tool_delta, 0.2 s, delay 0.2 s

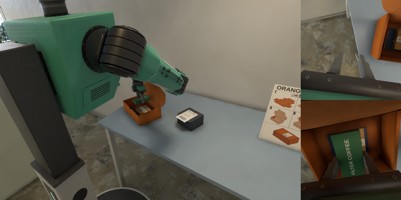R -117 597 1078, 1 100 1, 50 0 -87, 53. L -296 534 1247, 22 97 13, 49 1 -87, 37. Base. Camera 712, -4 49 87, 100 8 0

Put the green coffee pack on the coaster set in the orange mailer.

R500500546500500500492 L500500500 B500500500
